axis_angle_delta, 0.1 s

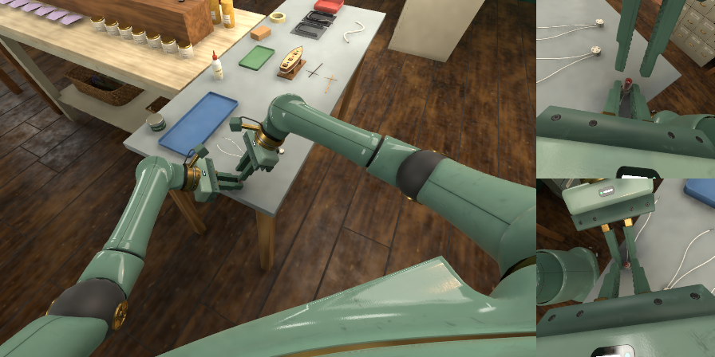R 505 -68 59, 1 55 -84, 100 0 1, 20. L 506 -49 15, 0 -84 -55, -100 0 -1, 16. Camera 125 -21 587, 53 -17 -83, -30 -95 0

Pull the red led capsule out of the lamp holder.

right position: -0.1 0.0 -0.5; rotation: 0.40 0.49 0.77 0.1
left position: 0.0 0.0 0.0; gripper: 0.0
